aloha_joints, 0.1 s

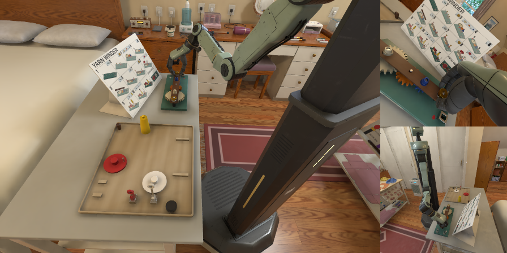R joints 1 27 78 34 -89 -64, 671 107 76, 1 0 -100, 39 92 0, 29, tips 19 32 148, 31 80 150, 8 81 150, -13 48 80. Torso joints 633. Base. Camera -282 526 630, 62 -35 -70, -45 -89 5
[0.023, 0.475, 1.359, 0.591, -1.557, -1.124, 0.25, 0.019, 0.032, 0.148, 0.031, 0.080, 0.150, 0.008, 0.081, 0.150, -0.013, 0.048, 0.080, 0.633, 0.000, 0.000, 0.000]

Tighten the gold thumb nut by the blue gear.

[0.033, 0.595, 1.154, 0.654, -1.688, -1.429, 0.24, 0.019, 0.034, 0.148, 0.031, 0.078, 0.150, 0.008, 0.078, 0.150, -0.013, 0.049, 0.080, 0.633, 0.000, 0.000, 0.000]
